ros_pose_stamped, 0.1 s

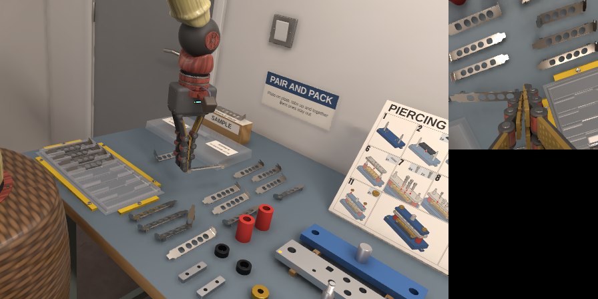R 477 -43 83, 1 -1 -100, -96 29 -1, 0. Base. Camera -69 -593 485, 70 57 -42, 68 -72 16
pose: {position: {x: 0.4768, y: -0.0425, z: 0.0829}, orientation: {x: 0.595, y: -0.803, z: 0.005, w: 0.000}}
gripper: {position: 0.0003}
base: {forward: 0.0000, left: 0.0000, turn_left: 0.000}

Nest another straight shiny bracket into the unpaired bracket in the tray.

pose: {position: {x: 0.4683, y: -0.0113, z: 0.0854}, orientation: {x: 0.409, y: -0.913, z: 0.000, w: 0.000}}
gripper: {position: 0.0000}
base: {forward: 0.0001, left: 0.0001, turn_left: 0.000}
